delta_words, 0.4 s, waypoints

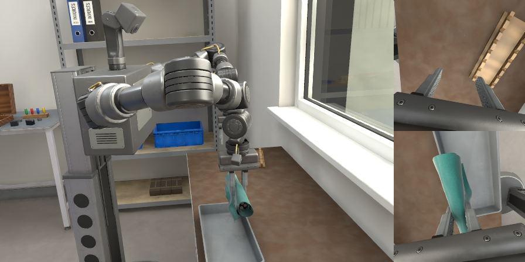R 101 452 869, 0 100 1, -100 0 -6, 22. L 127 465 1366, 0 100 0, 100 0 4, 70. Base. Camera 581, -1 29 96, 100 5 0

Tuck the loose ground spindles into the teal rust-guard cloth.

R left 4 down 9 near 61 tipright 1 close 6 L left 1 away 1 B500500500
